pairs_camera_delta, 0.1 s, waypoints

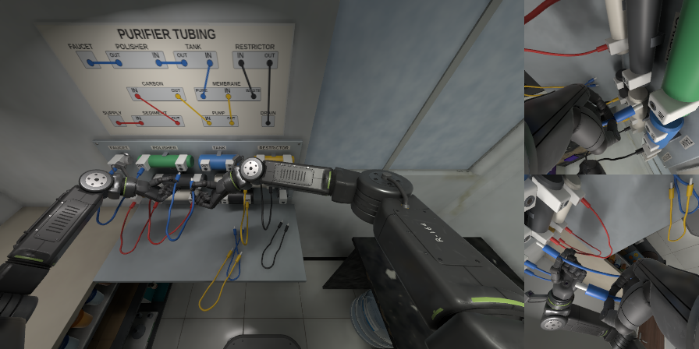R -210 51 503, -97 -8 -22, -19 82 54, 0, tips 15 30 90, 16 44 92, 6 38 52, -9 36 47, -18 35 43. L -287 23 594, 89 -39 24, -13 -72 -69, 0, tips 14 -37 91, 15 -50 91, 5 -38 53, -9 -36 47, -18 -35 43. Base. Head 0 44. Camera 746, 0 -72 -69

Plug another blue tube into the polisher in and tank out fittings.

R: thumb thumb_x=+2 thumb_y=+15 thumb_z=-8 index index_x=+4 index_y=-16 index_z=-11 middle middle_x=+0 middle_y=-1 middle_z=+0 ring ring_x=+0 ring_y=+0 ring_z=+0 little little_x=+1 little_y=-2 little_z=+1 | L: position x=+0 y=-2 z=+0 thumb thumb_x=+7 thumb_y=-27 thumb_z=-26 index index_x=+7 index_y=+27 index_z=-23 middle middle_x=+0 middle_y=+1 middle_z=+1 ring ring_x=+0 ring_y=+0 ring_z=+0 little little_x=+1 little_y=+1 little_z=+1 | base forward=+0 left=+0 turn_left=+0.0 | head pan=-0.1 tilt=+0.0
